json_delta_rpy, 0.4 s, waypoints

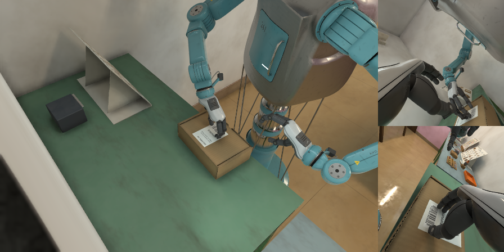R 345 142 89, -5 -1 -100, -16 99 0, 44, tips 15 17 124, 21 76 125, 4 76 124. L 229 288 207, 40 -74 -54, -26 48 -84, 62, tips 15 -8 124, 21 -85 126, 4 -85 125. Base. Camera 639 766 849, -20 -64 -74, -96 27 2

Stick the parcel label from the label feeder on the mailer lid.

{"right": {"position": {"x": -19.2, "y": -7.9, "z": 0.0}, "rotation": {"roll": -0.2, "pitch": 0.2, "yaw": 0.0}, "grip": 0.47, "thumb": {"thumb_x": 0.2, "thumb_y": 0.5, "thumb_z": 0.0}, "index": {"index_x": 0.0, "index_y": -0.5, "index_z": 0.0}, "middle": {"middle_x": 0.2, "middle_y": 0.8, "middle_z": 0.6}}, "left": {"position": {"x": 0.3, "y": 0.9, "z": 0.4}, "rotation": {"roll": 0.0, "pitch": -0.1, "yaw": 0.0}, "grip": 0.65, "thumb": {"thumb_x": -0.1, "thumb_y": -0.1, "thumb_z": -0.1}, "index": {"index_x": 0.0, "index_y": 0.3, "index_z": 0.0}, "middle": {"middle_x": 0.0, "middle_y": -0.2, "middle_z": 0.0}}}
